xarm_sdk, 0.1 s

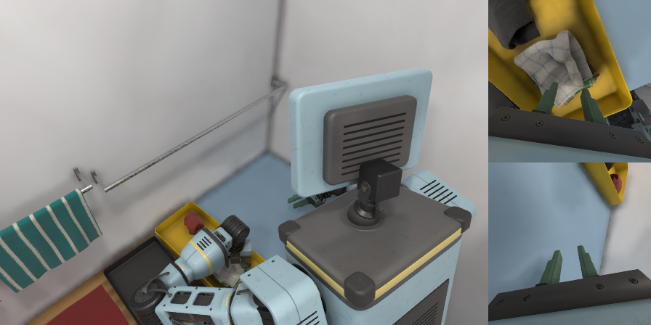R 444 -157 84, 45 59 -67, 42 53 74, 30. L 337 189 72, -3 2 -100, -48 -88 0, 43. Base. Camera -122 456 1099, 60 -39 -70, -52 -85 2
right.set_servo_cartesian([443.7, -157.2, 84.1, 132.3, -0.5, 142.0])
right.set_gripper_position(232)
left.set_servo_cartesian([337.1, 189.5, 72.3, -179.8, 1.8, -28.7])
left.set_gripper_position(333)
base.move(0.0, 0.0, 0.0)

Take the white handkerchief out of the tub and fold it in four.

right.set_servo_cartesian([443.7, -157.4, 83.9, 132.3, -0.5, 142.0])
left.set_servo_cartesian([337.7, 182.4, 72.5, -179.8, 0.7, -19.7])
left.set_gripper_position(356)
base.move(0.1, 0.1, 0.0)
